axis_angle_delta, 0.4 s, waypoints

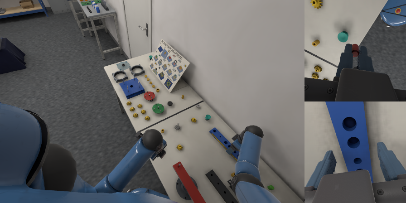R 560 -364 38, 0 0 -100, 76 -65 0, 77. L 328 70 202, 14 -8 -99, -89 43 -16, 13. Base. Camera 102 24 908, 59 20 -78, 32 -95 0

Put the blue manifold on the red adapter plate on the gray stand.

right position: 0.0 -0.1 -2.2; gripper: 3.8
left position: -0.1 0.0 0.0; gripper: 0.6
base: 0.0 0.0 0.0
